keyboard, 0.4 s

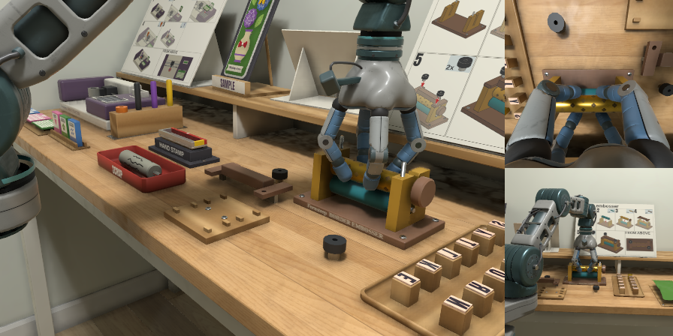R 168 211 618, 0 100 0, 9 0 100, 43, tips 0 -31 157, 31 0 157, 0 31 156, -31 0 157. Base. Camera 280, 0 32 95, 100 -1 0

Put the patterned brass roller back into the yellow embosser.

> z19 thumb 0 -14 2 index 17 0 2 middle 0 16 3 ring -17 0 3
